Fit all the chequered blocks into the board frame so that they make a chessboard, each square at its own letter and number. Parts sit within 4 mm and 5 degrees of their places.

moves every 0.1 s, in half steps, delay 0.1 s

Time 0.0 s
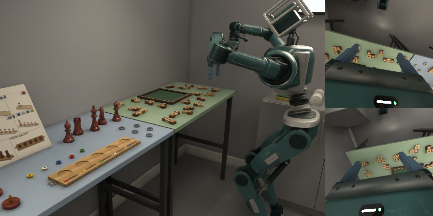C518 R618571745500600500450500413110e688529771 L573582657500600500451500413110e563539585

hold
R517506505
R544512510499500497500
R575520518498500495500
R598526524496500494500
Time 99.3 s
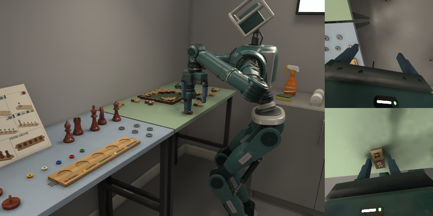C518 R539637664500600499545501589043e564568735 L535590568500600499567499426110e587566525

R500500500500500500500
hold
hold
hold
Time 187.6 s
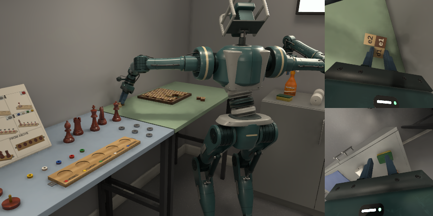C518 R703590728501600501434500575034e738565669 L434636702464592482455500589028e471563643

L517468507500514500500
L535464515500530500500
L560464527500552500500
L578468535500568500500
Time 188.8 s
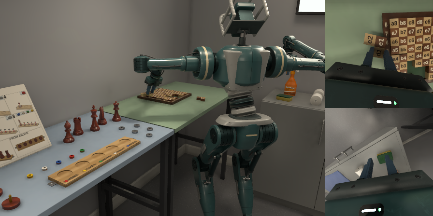C518 R703590728501600501434500575034e738565669 L481624722476591532580500560028e472562634

L606500538500582500500
L608500537500582500500
L607502534501582498500e497498553
L602504532501580498500e499494560
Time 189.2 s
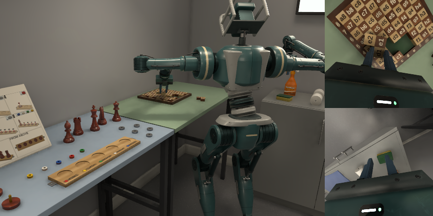C518 R703590728501600501434500575034e738565669 L505625730499592540600500502028e471563641

L592506530500574500500
L579508524500562500500
L552506515500542500500
L530504506500524500500
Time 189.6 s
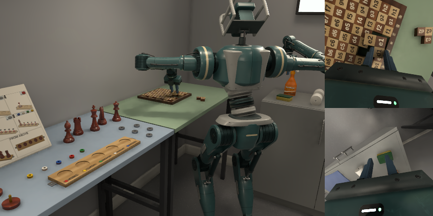C518 R703590728501600501434500575034e738564669 L523626736519592535588499453028e472562655

L512506503500510500500
L504508502
L500506500
L500504500
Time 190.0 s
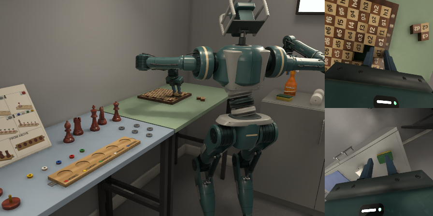C518 R703590728501600501434500575034e738564669 L526627737522592534585499447028e472563658

hold
hold
hold
L500502500500502500500
L499504502
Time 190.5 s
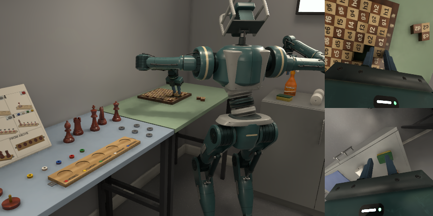C518 R703590728501600501434500575034e738564669 L526628737522592534585499447028e472563658

L498506504498502499500
L499508502
L498508499
L498508499
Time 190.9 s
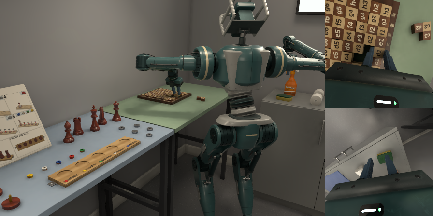C518 R703590728501600501434500575034e738564669 L526629737523592532584499445028e472563659

L500508500
L501506503
L499506502
L500508500
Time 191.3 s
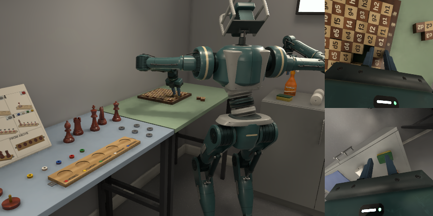C518 R703590728501600501434500575034e738564669 L526631738522592533584499446028e472564659

L501510498
L503510499
L502508501
L500506500
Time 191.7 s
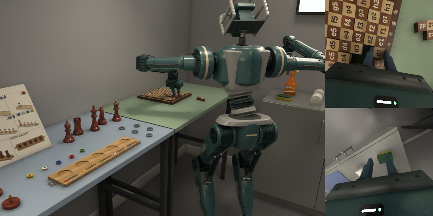C518 R703590728501600501434500575034e738564669 L526633738522592533584499446028e473564660

L500502500500500500510
L500500500500500500506
hold
hold
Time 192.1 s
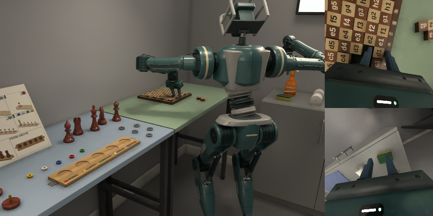C518 R703590728501600501434500575034e738564669 L526633738522592533584499446034e473565660

hold
hold
L500488500
L504474502499498502500
L521464502496494505500
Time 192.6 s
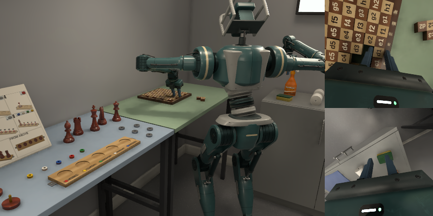C518 R703590728501600501434500575034e738564669 L526632738522592533584499446034e473564660

L542464504489490506500e511482550
L572474511481482509500e528480594
L597488512475474513539e549486627
L612498512472472514500e576488645
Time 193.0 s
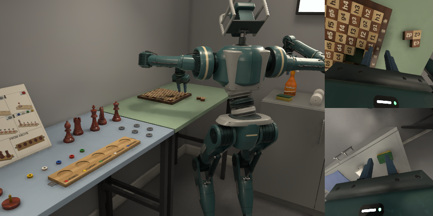C518 R703590728501600501434500575034e738565669 L538625739514596524589499455034e476561671

L615502511471472512500e590488636
L605508509472474510500
L590512508475476507500
L560508506485484505500
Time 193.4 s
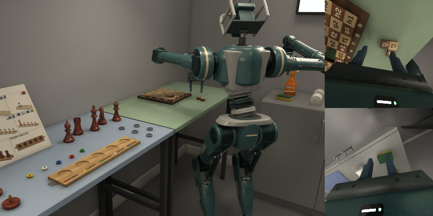C518 R703590728501600501434500575034e738565669 L561626742501600505597500474068e494559700

L534506501493492501500
L514506502496496500500
L506506502
L500504500
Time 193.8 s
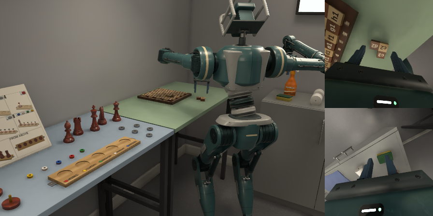C518 R703590728501600501434500575034e738565669 L568628742499600499598500481073e503560707

hold
hold
hold
L500508500
